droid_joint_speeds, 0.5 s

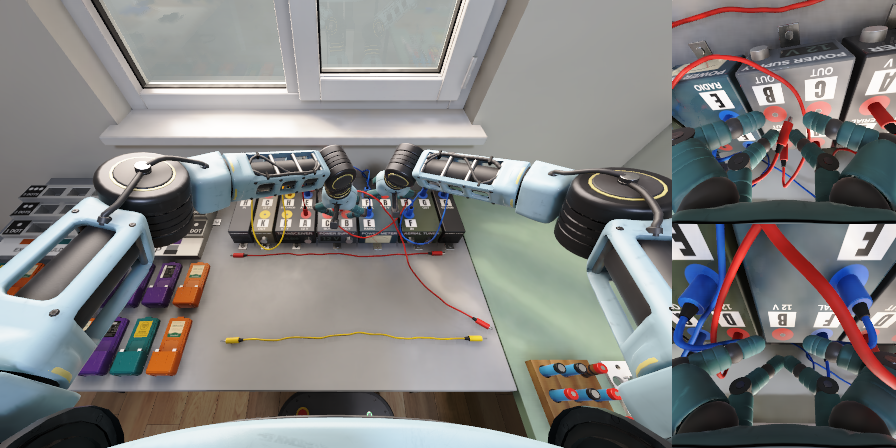R joints 82 27 -105 73 60 -53 -29, 649 -144 95, 50 -1 -87, 0 100 -2, 32, tips 19 -24 109, 19 24 109, -19 5 130, -19 -6 130. L joints 84 5 -108 63 78 -58 -34, 588 -17 86, 31 -8 -95, 17 99 -3, 32, tips 19 24 109, 19 -24 109, -19 -13 134, -19 13 134. Torso joints 725. Base. Head 0 53. Camera 129 0 636, 60 0 -80, 0 -100 0

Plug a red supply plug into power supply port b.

[0.00, 0.00, 0.00, 0.00, 0.00, 0.00, 0.00, 0.72, 0.000, 0.000, 0.000, 0.000, 0.000, 0.000, 0.000, 0.000, 0.000, 0.000, 0.000, 0.000, 0.02, 0.01, 0.01, 0.02, 0.00, -0.02, 0.00, 0.71, 0.000, 0.000, 0.000, 0.000, 0.000, 0.000, 0.000, 0.000, 0.000, 0.000, 0.000, 0.000, 0.000, 0.000, 0.000, 0.000, 0.00, 0.00]
